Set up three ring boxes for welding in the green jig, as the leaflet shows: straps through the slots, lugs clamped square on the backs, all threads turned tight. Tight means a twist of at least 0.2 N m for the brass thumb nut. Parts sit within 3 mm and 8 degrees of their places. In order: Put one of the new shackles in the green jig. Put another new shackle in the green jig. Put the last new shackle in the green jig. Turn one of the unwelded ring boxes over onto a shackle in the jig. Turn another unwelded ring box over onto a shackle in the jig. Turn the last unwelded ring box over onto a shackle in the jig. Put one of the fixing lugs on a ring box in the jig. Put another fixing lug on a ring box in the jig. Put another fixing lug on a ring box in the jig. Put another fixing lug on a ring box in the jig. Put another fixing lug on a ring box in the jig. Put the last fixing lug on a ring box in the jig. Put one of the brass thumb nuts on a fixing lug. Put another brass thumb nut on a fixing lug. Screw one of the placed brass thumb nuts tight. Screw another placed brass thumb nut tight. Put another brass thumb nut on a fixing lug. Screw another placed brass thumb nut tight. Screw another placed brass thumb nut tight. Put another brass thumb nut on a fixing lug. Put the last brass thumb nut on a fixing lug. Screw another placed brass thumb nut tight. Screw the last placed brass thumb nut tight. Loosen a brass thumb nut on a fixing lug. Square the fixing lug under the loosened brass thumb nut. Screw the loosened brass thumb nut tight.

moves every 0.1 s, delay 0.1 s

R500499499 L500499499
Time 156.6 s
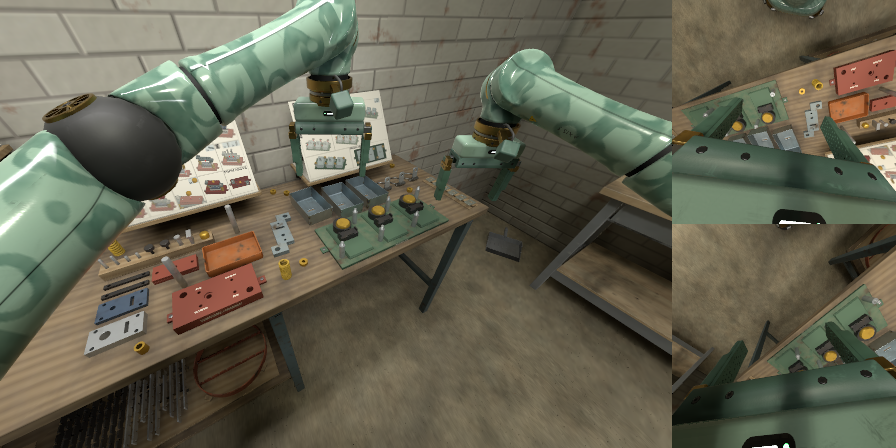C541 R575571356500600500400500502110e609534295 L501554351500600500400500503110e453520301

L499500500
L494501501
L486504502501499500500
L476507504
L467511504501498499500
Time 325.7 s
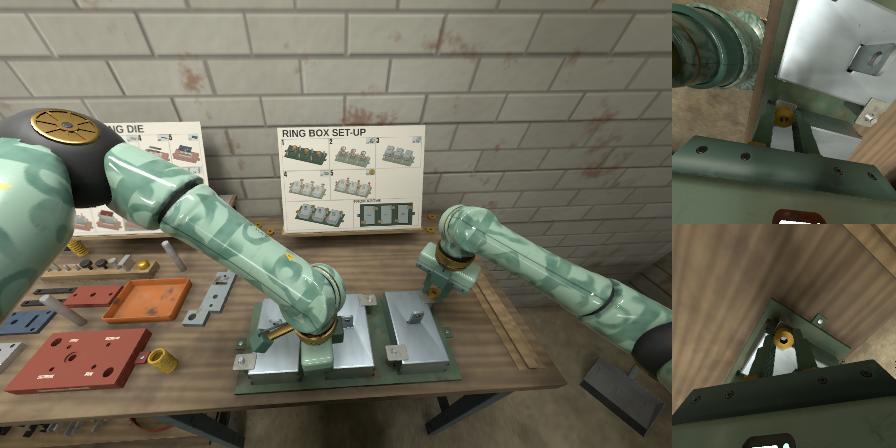C541 R562622327500600500568500427026e614577278 L495622291500600500499500600024e438524302

R502500500499556500500 L499501499499556501500
R502500500500556500500e503494501 L499501499499556501500
R502500499499556500500 L499501499499556502500
R502500499499556500500 L499501498499555502500
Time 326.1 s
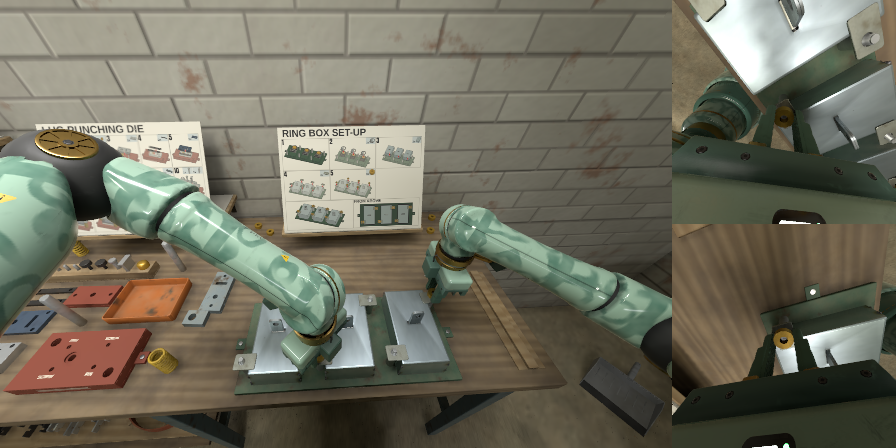C541 R562622327500600500491500400026e615574279 L495622292500600500574499567024e434528303

R502500499499556500500 L499501498499556502500
R502500499499556500500 L499501498499556502500
R501500498499556500500e502495501 L498501498499556502500
R501500498499556500500 L498501498499556502500
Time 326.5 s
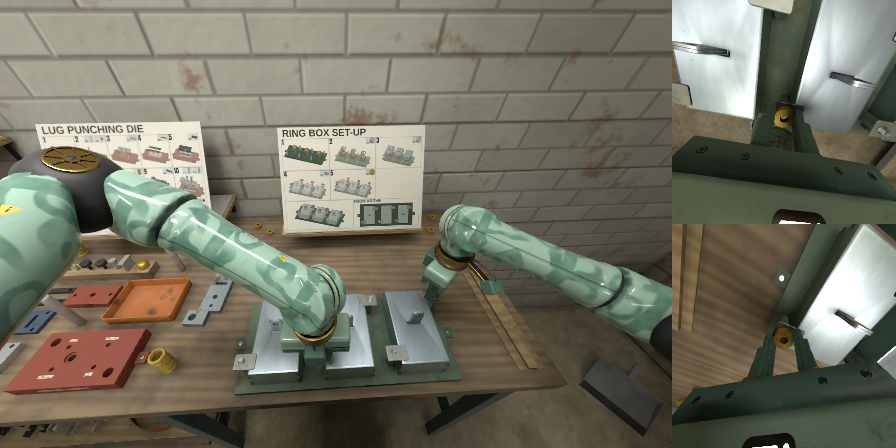C541 R562622327500600501420500440026e616570279 L495622292500600501600500490024e432533303

R501500498499556500500 L498501498499556502500
R501500498499555501500 L498502498499555502500
R501500498499556501500 L498502498499556502500
R501500498499556501500 L498502497499556502500
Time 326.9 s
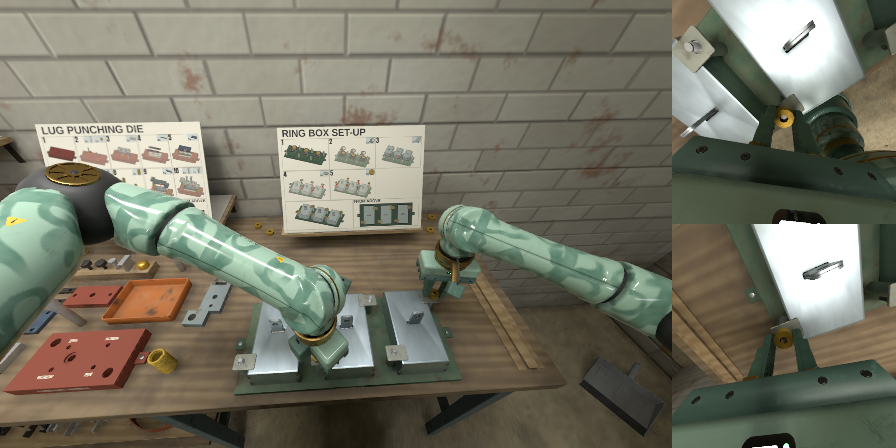C541 R562622327500600501402500519026e617568280 L495622292500600501560500420024e429537303

R500500498499556501500e501497500 L498502497498556501500
R500500498499552501500 L498502497498552501500
R500500498500533500500 L498502497499533501500
R500500498500511500500 L498502497499511501500
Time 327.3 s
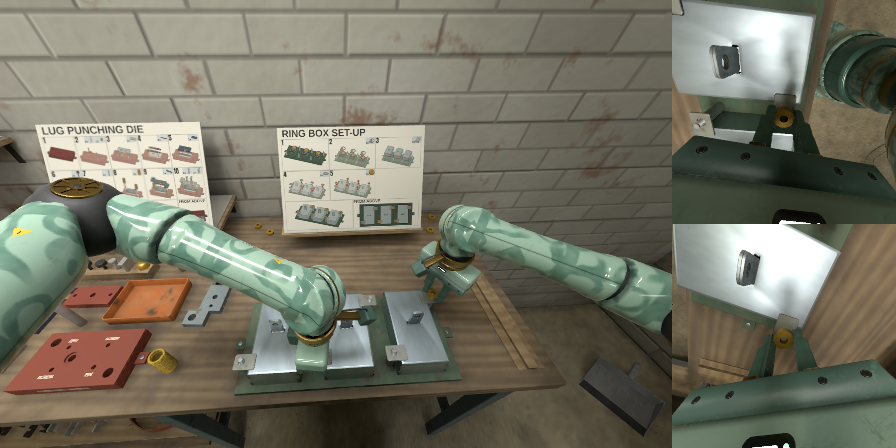C541 R562622327500600500447500585026e617566281 L495622292500600501482501402024e427542303

hold
hold
R500499499500500500500 L500499499500500500500
hold
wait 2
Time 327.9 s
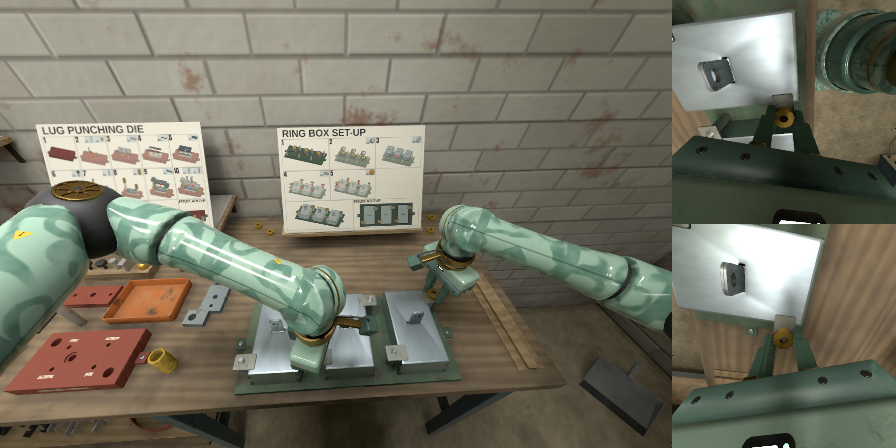C541 R562622327500600500457500590026e618566281 L495622292501600501472501404024e427542302

R500499499500500500500 L500499499500500500500
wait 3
R500500499500500500510 L499501499500500501512
R500500499500497500500 L499501498499497501500
R499500499500477500500 L499501498499477501500
R499499499500456500500 L499500499500456500500
R500499499500447500500 L500500500501447500500
